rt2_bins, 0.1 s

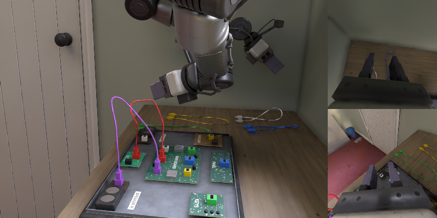R 53 93 172, -3 92 -40, 100 4 0, 30. L 502 28 197, 44 -58 -68, -79 -61 0, 39. Base. Camera -476 -478 344, 66 70 -27, 73 -68 1

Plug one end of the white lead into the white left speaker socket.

0 128 128 128 128 128 128 174 139 128 125 128 128 138 149 128 128 128
